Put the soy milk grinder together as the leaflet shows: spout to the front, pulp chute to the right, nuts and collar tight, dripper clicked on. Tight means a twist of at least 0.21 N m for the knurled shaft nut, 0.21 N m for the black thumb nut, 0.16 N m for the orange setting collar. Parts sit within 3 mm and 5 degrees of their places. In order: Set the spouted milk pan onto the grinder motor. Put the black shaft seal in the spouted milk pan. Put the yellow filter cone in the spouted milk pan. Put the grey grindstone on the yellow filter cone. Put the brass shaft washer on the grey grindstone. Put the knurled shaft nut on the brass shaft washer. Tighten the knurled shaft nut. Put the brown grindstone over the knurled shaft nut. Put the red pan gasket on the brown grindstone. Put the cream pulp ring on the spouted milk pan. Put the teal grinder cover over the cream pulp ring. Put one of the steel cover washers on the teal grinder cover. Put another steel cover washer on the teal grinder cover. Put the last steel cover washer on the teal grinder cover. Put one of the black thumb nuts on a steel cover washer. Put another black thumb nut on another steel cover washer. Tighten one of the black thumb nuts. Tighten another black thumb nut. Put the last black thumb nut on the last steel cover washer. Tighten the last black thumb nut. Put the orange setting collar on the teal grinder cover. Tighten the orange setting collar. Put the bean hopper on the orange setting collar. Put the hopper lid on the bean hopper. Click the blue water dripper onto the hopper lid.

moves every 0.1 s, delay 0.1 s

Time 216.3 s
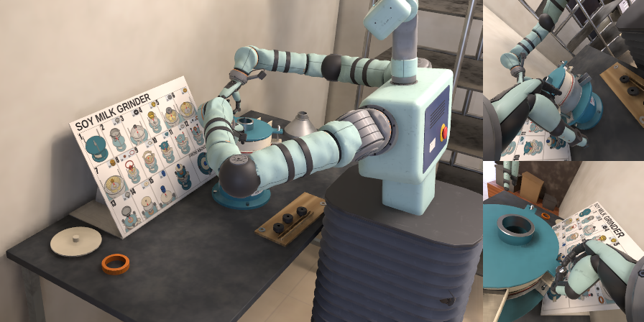C527 R499680682513597480416500446009t515524591i515552592m505538553e585642704 L504677613507598516462517409061t513511603i513411604m505463563e506643515

hold
Rt501505498i501495497 L506509498499503501500t499491501i500505502
Rt500501500i500499500 L512521497497507502500t500487497i500510500
Rt500499500i500501500 L516533495497509502500t500483490i500511496
Rt500498500i500502500 L519542493497510502500t500486487i500511489
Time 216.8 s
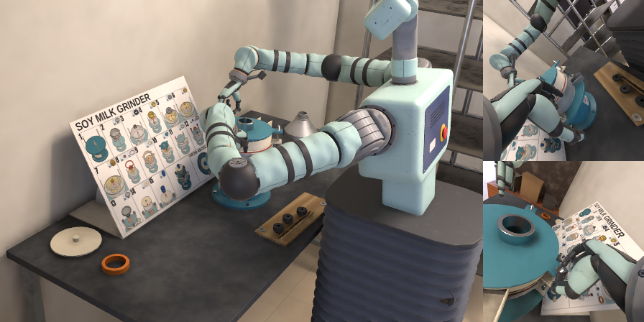C527 R499680682513597480416500446009t515524591i515553592m505538553e585642704 L508687611506599513454514412043t513498600i513421604m505463563e506648515

Rt500497500i500503500 L521546493496510502500t500489490i500511487
Rt499495500i499506499m500499502 L522546493496510502500t500491495i500510491
Rt499494500i499508500m500500505 L521546492497510503500t500496499i501510496
R502497500i499506500m500500505 L521547492497510503500t500495500i500503499
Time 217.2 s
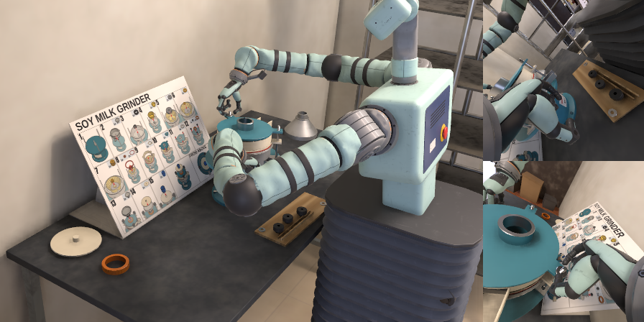C527 R499680682513597480416500446016t514519591i514558592m505537555e585642704 L517708608504600507441508420024t513486591i513435592m505463563e509659517

R502489500m500500505 L521546493496511503500t500498500i500502500
R501482500m500500504 L521543493497511503500t500496499i500504499m500500499
R501486499m500499504 L517535494497509503500t500502500i500502500
R502494499m500499503 L512525496498507503500t500501499i500503499
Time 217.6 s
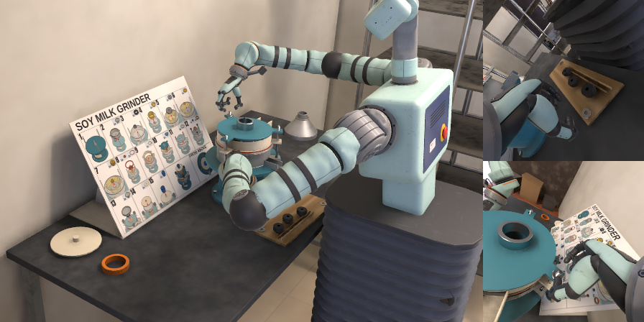C527 R499675682513597480416500446020t514517591i514562592m505537560e585640705 L525727605501600501429502430019t513483590i514439591m505463562e513669520

L507513497499504502500t501493498i502509497m500500498
Lt500499500i500501500m500500501
Lt501494499i501505499m500500499
Lt500503501i499495502m500500501
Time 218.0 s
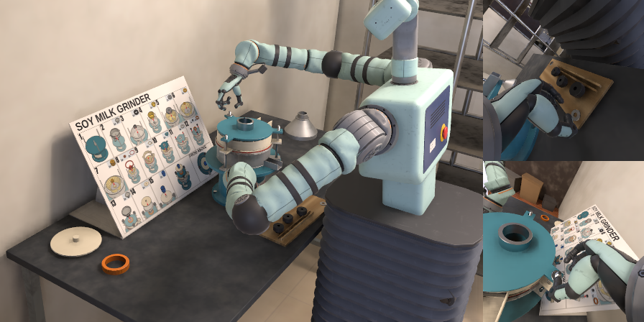C527 R499675682513597480416500446020t514517591i514562592m505536562e585639705 L527731605500600500426500433015t514480590i515443590m505463562e513671520

L501500500
L500508501t500503501
L500516502
L501517502
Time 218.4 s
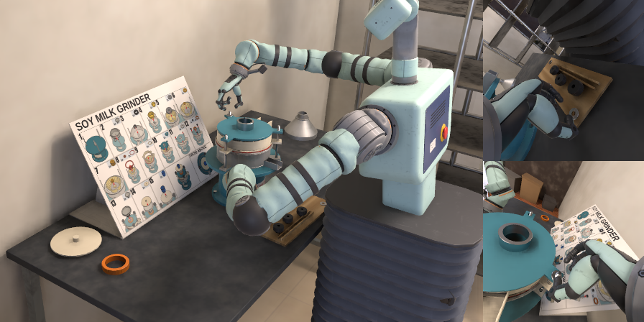C527 R499675682513597480416500446020t514517591i514562592m505536562e585639705 L526735605500600500426500433019t514482590i514439592m505463562e514673522

L501514501
L501508500
hold
hold
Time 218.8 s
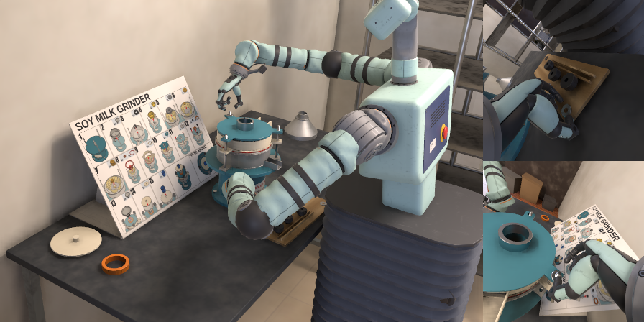C527 R499675682513597480416500446020t514517591i514562592m505536562e585639705 L526739605500600500426500433019t514482591i514439591m505463562e516675522

hold
hold
L500500499
Lt500495500i500505500
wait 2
Li501504501
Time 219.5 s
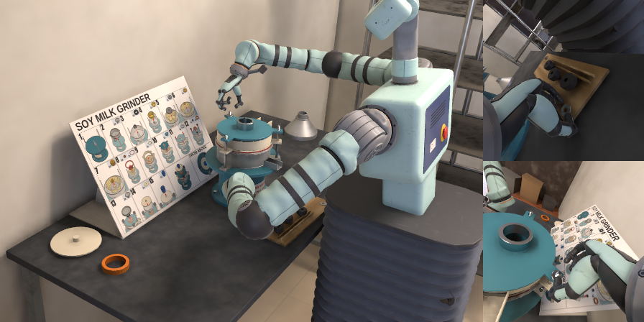C527 R499675682513597480416500446020t514517591i514562592m505536562e585639705 L526740605500600500426500432012t514478591i514443591m505463562e516675522

L501500500i500504501
Lt501498500i501504501
Lt501497500i501505501
Lt501497500
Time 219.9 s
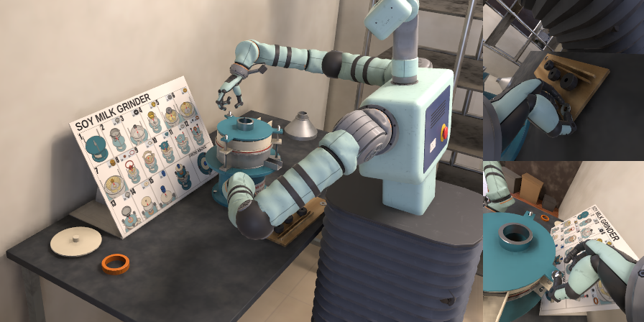C527 R499675682513597480416500446020t514517591i514562592m505536562e585639705 L526740605500600500426500432009t514476591i515447591m505463562e516675522

Lt500500499i500501499
Lt500497498i500503498m500500499
Lm500500497
Li500504499
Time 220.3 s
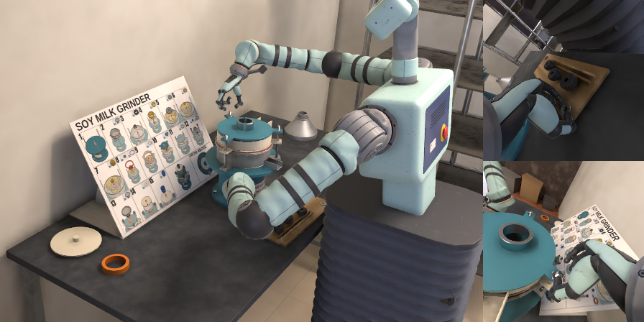C527 R499675682513597480416500446020t514517591i514562592m505536562e585640705 L526740605500600500426500432008t514476590i515447591m505463561e516675522

Lm500500497
hold
hold
L501495500
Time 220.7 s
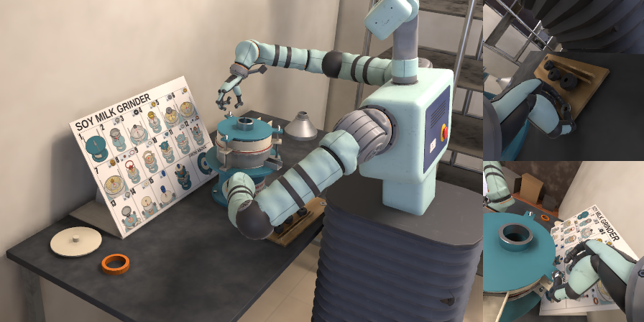C527 R499675682513597480416500446020t514517591i514562592m505536562e585639705 L526740605500600500426500433008t515476590i515447591m505463558e516675522

L501491500
L500493500t500496499i501505498m500500499
L501497500500501500500
Lt500495498i501506497m500500498
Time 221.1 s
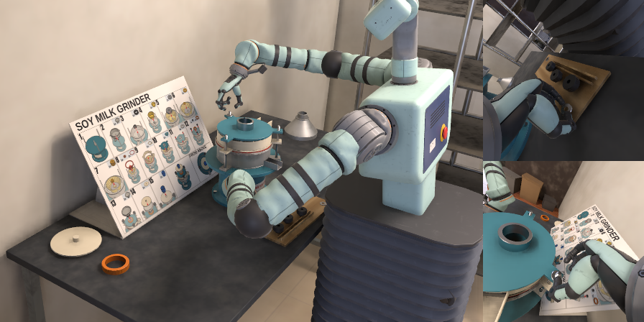C527 R499675682513597480416500446020t514517591i514562592m505536562e585639705 L526738605500600500426500433008t514476591i515447591m505463557e515674522

Lt500494497i501507497
Lt500493497m500500498
L501501500
L501504499t501492497i502508497m500500498
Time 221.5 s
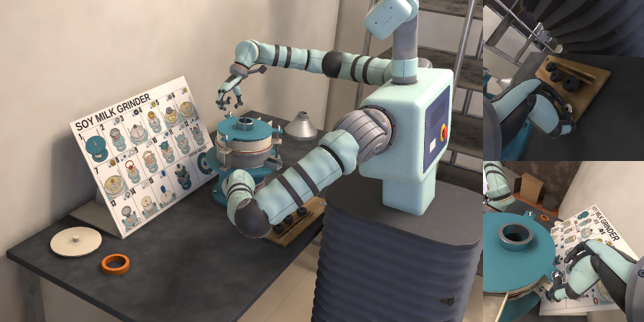C527 R499675682513597480416500446020t514517591i514562592m505536562e585639705 L526738605500600500426500433008t514476591i515448591m505463555e515674522

hold
L501500500
Li501508496m500499499
hold
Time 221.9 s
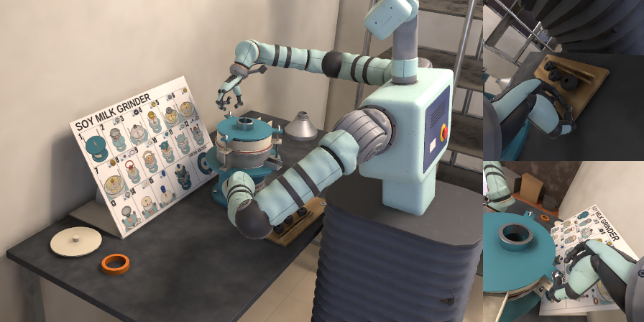C527 R499675682513597480416500446020t514517591i514562592m505536562e585639705 L526739605500600500426500433008t515476591i516448592m505463554e515675523

Lt500494497i500506497
L501499500500499500500t500498499i500502499
Lt500501500i500499500m500501501
Lt500502500
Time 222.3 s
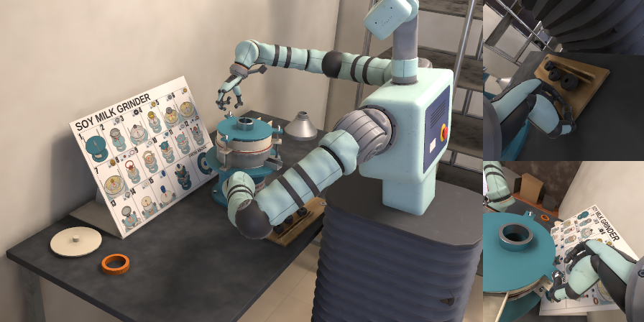C527 R499675682513597480416500446020t514517591i514562592m505536562e585639705 L526739605500600500426500433009t515476591i516448592m505463553e515675522

Lt500503500i501498500
Lt500503500i500497500
Lt499506501i499492500m500500504
Lt499504500i498493500m500500505
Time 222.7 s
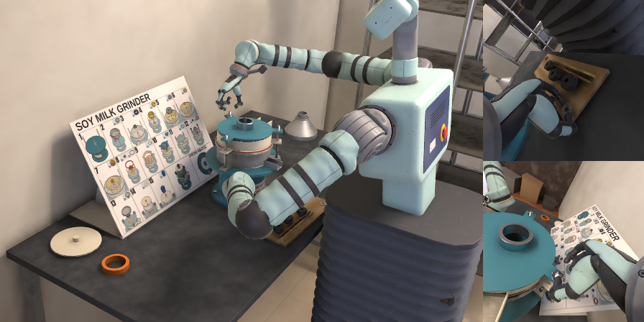C527 R499675682513597480416500446020t514517591i514562592m505536562e585639705 L526739605500600500426500433014t514480591i516444592m505463555e515675522

L501497500m500500505
L501489500500499500500m500500504
L501482499500496500500m500500503
L501482499500488500500
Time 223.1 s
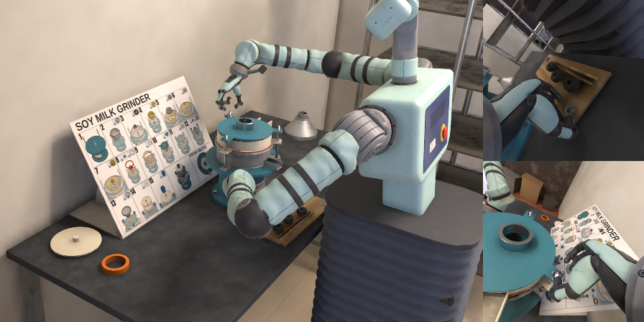C527 R499675682513597480416500446020t514517591i514562592m505536562e585639705 L526735605500600500428500430019t514483591i514439592m505464561e515673521

L501486500500481500500
L501490500500479500500m500500501
L500493499500482500500
L500496500500489500500
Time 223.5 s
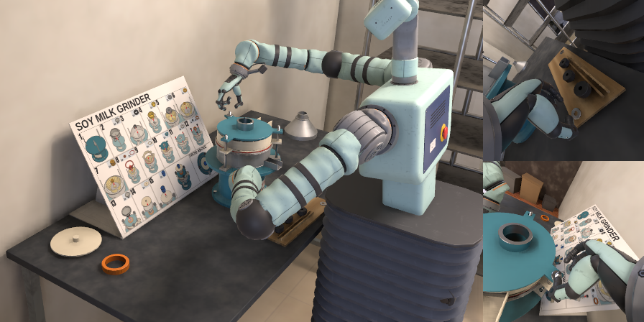C527 R499675682513597480416500446020t514517591i514562592m505536562e585639705 L526731605500600500451500413019t513483591i514439592m505464562e516671515

hold
hold
hold
L503509500501498500500
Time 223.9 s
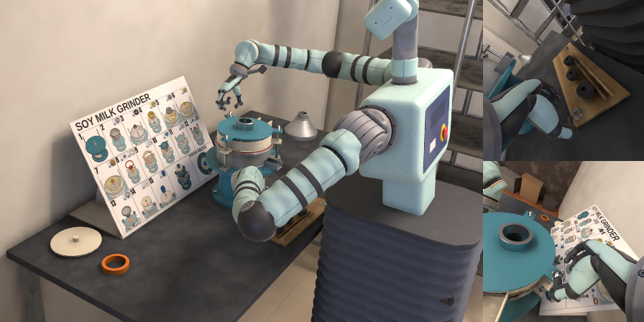C527 R499675682513597480416500446020t514517591i514562592m505536562e585639705 L526731605500600500454500411019t513483591i514439592m505464562e517671515

L503518500501496500500
L502519499
L502515500
L501508500
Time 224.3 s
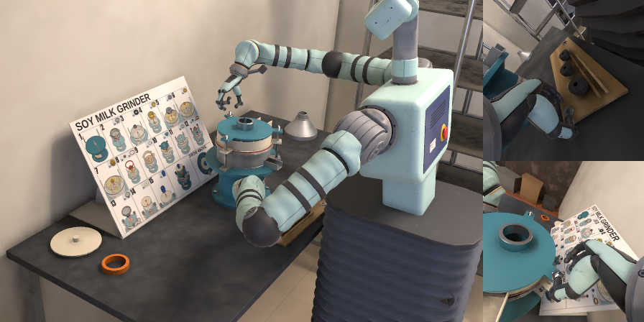C527 R499675682513597480416500446020t514517591i514562592m505536562e585639705 L527739605500600500457501410019t513483591i514439592m505464562e520676515

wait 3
Li499499500
Lt501495500i500505500
hold
hold
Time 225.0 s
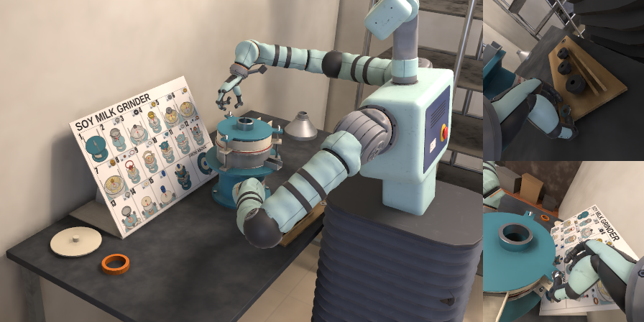C527 R499675682513597480416500446020t514517591i514562592m505536562e585639705 L527740605500600501457501410016t514481591i514441591m505464562e520676515

Li500504501
Lt500498500i500504501
Lt500498500i500504501
Lt500497500i500505500
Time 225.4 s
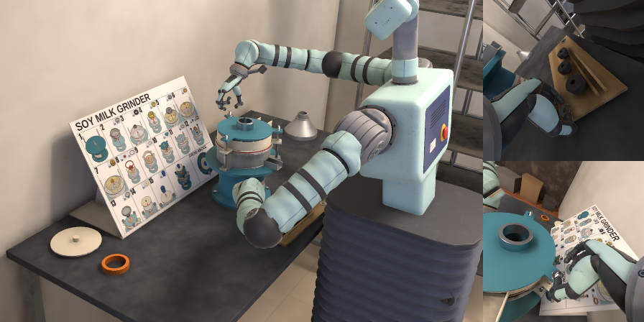C527 R499675682513597480416500446020t514517591i514562592m505536562e585639705 L527740605500600501457501410010t514477591i515446592m505464562e520676515

Lt500501500i500501500
Lt500498499i500503499
Lt501495497i501505497m500500497
Lt501493497i501507497
hold
Lt501492497i502508497m500500497
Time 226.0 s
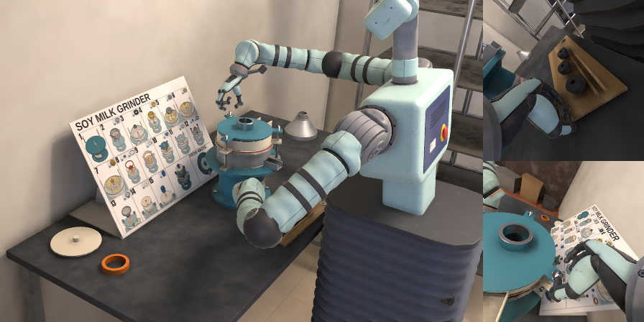C527 R499675682513597480416500446020t514517591i514562592m505536562e585639705 L527740605500600501457501410009t514477590i515447591m505464560e520676515

hold
Lm500500497
hold
Lm500500497
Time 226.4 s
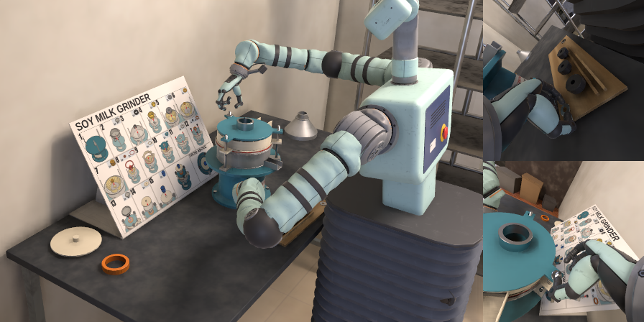C527 R499675682513597480416500446020t514517591i514562592m505536562e585639705 L527740605500600501457501410009t514477591i516447591m505464557e520676515

L501496500
L501493500
L501492500m500499498
hold
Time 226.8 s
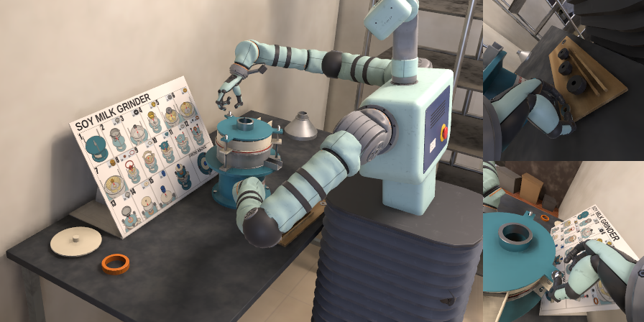C527 R499675682513597480416500446020t514517591i514562592m505536562e585639705 L527738605500600500457500410009t514477591i516447592m505463554e519675515

hold
hold
L500502499
L500504499
